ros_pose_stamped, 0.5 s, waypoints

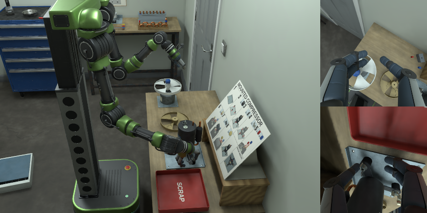R 518 -396 869, 22 25 -94, -94 -21 -27, 55, tips 0 -39 146, 12 33 147, -12 32 146. L 543 191 1119, 47 24 -85, 46 -89 0, 29, tips 0 23 146, 12 -22 146, -12 -22 147. Base. Camera 284 -1480 2017, 6 81 -59, 100 -7 1
right_pose: {position: {x: 0.5180, y: -0.3960, z: 0.8688}, orientation: {x: -0.776, y: 0.607, z: -0.009, w: 0.168}}
right_gripper: {position: 0.0549}
right_thumb: {thumb_x: 0.0000, thumb_y: -0.0395, thumb_z: 0.1461}
right_index: {index_x: 0.0115, index_y: 0.0328, index_z: 0.1467}
right_middle: {middle_x: -0.0115, middle_y: 0.0323, middle_z: 0.1462}
left_pose: {position: {x: 0.5429, y: 0.1913, z: 1.1189}, orientation: {x: -0.934, y: -0.229, z: -0.268, w: 0.065}}
left_gripper: {position: 0.0286}
left_thumb: {thumb_x: 0.0000, thumb_y: 0.0233, thumb_z: 0.1456}
left_index: {index_x: 0.0115, index_y: -0.0224, index_z: 0.1464}
left_middle: {middle_x: -0.0115, middle_y: -0.0224, middle_z: 0.1466}
base: {forward: 0.0000, left: 0.0000, turn_left: 0.000}

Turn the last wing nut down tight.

right_pose: {position: {x: 0.4942, y: -0.3801, z: 0.8684}, orientation: {x: -0.775, y: 0.609, z: -0.008, w: 0.166}}
right_gripper: {position: 0.0473}
right_thumb: {thumb_x: 0.0000, thumb_y: -0.0311, thumb_z: 0.1446}
right_index: {index_x: 0.0115, index_y: 0.0327, index_z: 0.1467}
right_middle: {middle_x: -0.0115, middle_y: 0.0325, middle_z: 0.1461}
left_pose: {position: {x: 0.5424, y: 0.1915, z: 1.1191}, orientation: {x: -0.934, y: -0.229, z: -0.268, w: 0.065}}
left_gripper: {position: 0.0290}
left_thumb: {thumb_x: 0.0000, thumb_y: 0.0236, thumb_z: 0.1457}
left_index: {index_x: 0.0115, index_y: -0.0230, index_z: 0.1465}
left_middle: {middle_x: -0.0115, middle_y: -0.0221, middle_z: 0.1467}
base: {forward: -0.0001, left: -0.0011, turn_left: 0.000}
